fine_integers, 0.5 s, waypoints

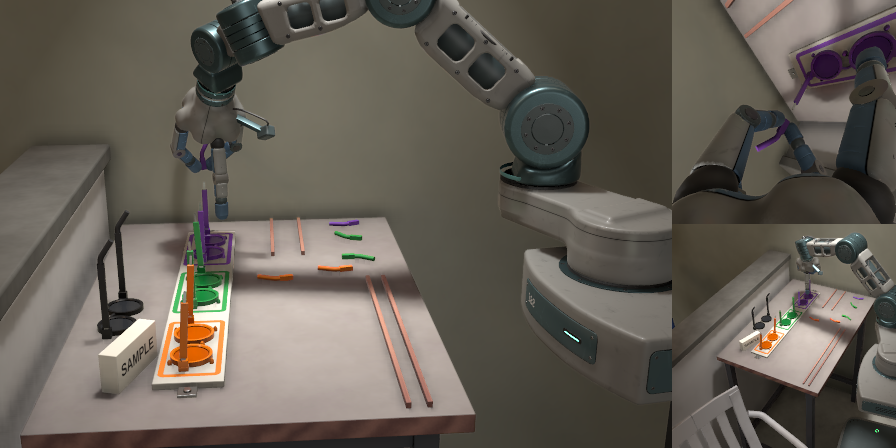R 546 -506 141, 10 -57 -82, 98 18 -1, 5, tips 0 -12 157, 113 0 147, 0 12 158, -115 0 146. Base. Camera 657 936 494, -22 -93 -31, -97 23 0
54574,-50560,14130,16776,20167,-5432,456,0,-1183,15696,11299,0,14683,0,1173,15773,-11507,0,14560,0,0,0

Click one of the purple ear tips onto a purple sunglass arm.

54768,-50606,12930,19831,17308,-7008,0,0,-907,15548,10967,0,14918,0,729,15552,-10948,0,14965,-5,0,0
